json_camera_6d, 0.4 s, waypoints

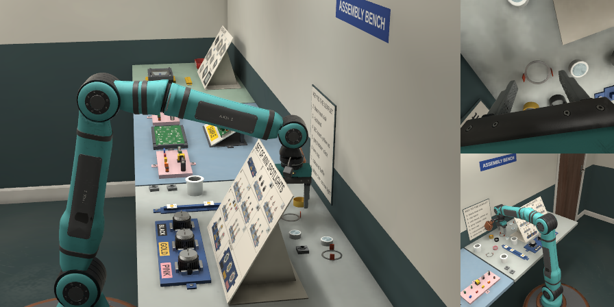R 180 149 2054, 1 94 33, -100 2 -2, 76. Base. Camera 858, -1 -95 -33
{"arm": {"position": [0.180, 0.149, 2.054], "rotation": [0.022, 0.328, -0.944, -1.000, 0.019, -0.017], "gripper": 0.076}, "base": [0.000, 0.000, 0.000]}

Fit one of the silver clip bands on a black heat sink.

{"arm": {"position": [0.180, 0.175, 2.064], "rotation": [0.018, 0.330, -0.944, -1.000, 0.013, -0.014], "gripper": 0.076}, "base": [0.000, 0.001, 0.000]}
